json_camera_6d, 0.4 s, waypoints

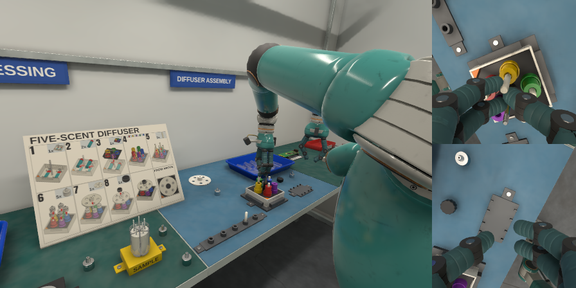R 401 54 896, -6 96 28, 90 17 -41, 19, tips 0 -19 146, 12 18 147, -12 18 147. L 171 104 798, -6 98 16, -23 -17 96, 0, tips 0 8 145, 12 -9 147, -12 -4 145. Base. Camera 436, 5 -96 -28
{"right": {"position": [0.401, 0.054, 0.896], "rotation": [0.436, -0.231, 0.870, 0.898, 0.172, -0.405], "gripper": 0.019, "thumb": [0.000, -0.019, 0.146], "index": [0.012, 0.018, 0.147], "middle": [-0.012, 0.018, 0.147]}, "left": {"position": [0.171, 0.104, 0.798], "rotation": [-0.972, -0.019, -0.234, -0.227, -0.172, 0.959], "gripper": 0.000, "thumb": [0.000, 0.008, 0.145], "index": [0.012, -0.009, 0.147], "middle": [-0.012, -0.004, 0.145]}, "base": [0.000, 0.000, 0.000]}

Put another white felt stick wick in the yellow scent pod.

{"right": {"position": [0.401, 0.054, 0.895], "rotation": [0.436, -0.231, 0.870, 0.898, 0.172, -0.405], "gripper": 0.019, "thumb": [0.000, -0.019, 0.146], "index": [0.012, 0.017, 0.147], "middle": [-0.012, 0.018, 0.147]}, "left": {"position": [0.170, 0.124, 0.804], "rotation": [-0.972, -0.020, -0.233, -0.226, -0.173, 0.959], "gripper": 0.001, "thumb": [0.000, 0.004, 0.143], "index": [0.012, -0.002, 0.144], "middle": [-0.012, -0.004, 0.145]}, "base": [0.000, 0.000, 0.000]}
